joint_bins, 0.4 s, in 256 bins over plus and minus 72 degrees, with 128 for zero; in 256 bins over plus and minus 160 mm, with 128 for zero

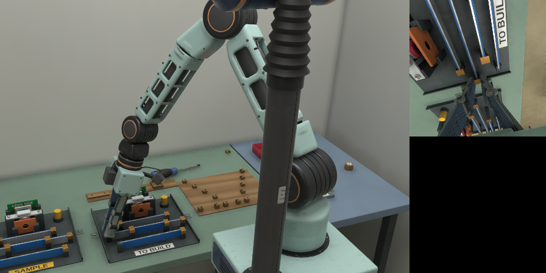R joints -19 32 21 121 11 18 -64, 355 338 47, 0 31 -95, -100 0 0, 15. Torso joints 383. Base. Camera -694 529 803, 83 -36 -43, -38 -92 3

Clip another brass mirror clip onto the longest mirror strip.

128 130 128 128 128 127 128 0 128 128 128 128
